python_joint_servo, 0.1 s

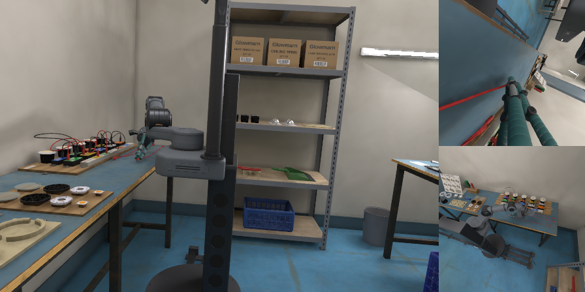R joints 22 49 72 55 -37 139 -9, 359 -275 793, -1 85 -53, -87 26 42, 10. Torso joints 630. Base. Camera -139 1271 1124, 5 -99 -16, -100 -6 6
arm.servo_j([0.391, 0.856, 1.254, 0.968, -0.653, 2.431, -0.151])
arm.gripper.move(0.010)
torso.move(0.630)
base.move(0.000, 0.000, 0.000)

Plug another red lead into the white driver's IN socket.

arm.servo_j([0.400, 0.784, 1.088, 0.991, -0.724, 2.465, -0.168])
arm.gripper.move(0.000)
